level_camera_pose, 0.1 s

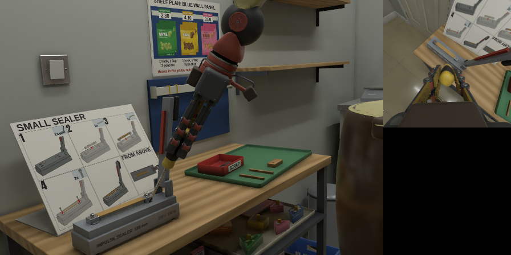R -35 161 756, -49 85 18, 6 -17 98, 32. Camera 380, -1 17 99, 100 5 0
R491540439451585518506483598032

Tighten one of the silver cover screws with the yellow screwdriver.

R477536438462592512495485599022
